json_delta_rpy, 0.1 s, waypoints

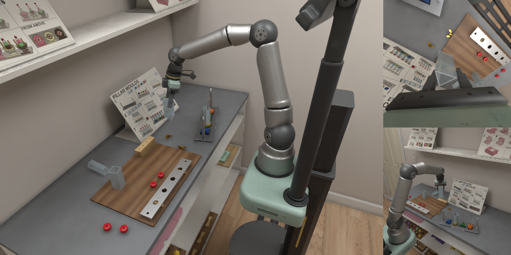R 550 -20 1091, 20 17 -97, -64 77 1, 46. Camera -29 874 1671, 38 -73 -57, -90 -43 -5

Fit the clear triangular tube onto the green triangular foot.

{"arm": {"position": {"x": -22.8, "y": -100.0, "z": 7.6}, "rotation": {"roll": -0.2, "pitch": 0.5, "yaw": 1.0}, "grip": 0.32}}
